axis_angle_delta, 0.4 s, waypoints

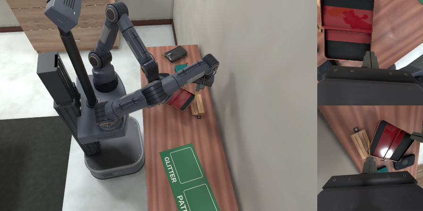R 573 -144 163, -9 9 -99, -92 38 12, 0. L 371 -103 80, 22 -26 -94, -75 -66 1, 2. Base. Camera 193 -875 1210, 12 53 -84, 98 -20 1

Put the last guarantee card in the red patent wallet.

right position: -5.3 2.8 -1.2; rotation: 0.33 0.45 -0.83 38.0
left position: 2.2 7.0 1.1; rotation: 0.01 -0.01 -1.00 33.7; gripper: 0.0
base: 0.0 0.0 0.0
